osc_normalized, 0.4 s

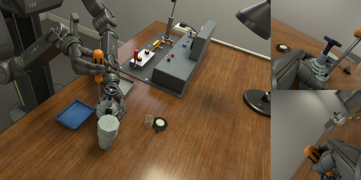R 577 -217 244, 97 24 -9, 25 -97 2, 17, tips 13 25 103, 19 55 105, 6 55 105, -8 36 47, -18 35 43. L 601 -222 70, 8 -95 -31, -100 -8 0, 71, tips 14 1 105, 17 -87 105, 3 -78 107, -11 -78 103, -23 -77 90. Camera 840 -581 566, -29 69 -67, 87 49 12

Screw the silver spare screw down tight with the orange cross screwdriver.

[-0.023, 0.031, 0.000, -0.037, -0.011, 0.774, 0.58, 0.000, 0.000, 0.000, 0.000, 0.000, 0.000, 0.000, 0.000, 0.000, 0.000, 0.007, 0.002, 0.000, 0.000, 0.000, 0.000, -0.001, 0.000, 0.000, 0.000, 0.000, -0.40, 0.000, 0.000, 0.000, 0.000, 0.000, 0.000, 0.000, 0.000, 0.000, 0.000, 0.000, 0.000, 0.000, 0.000, 0.000]
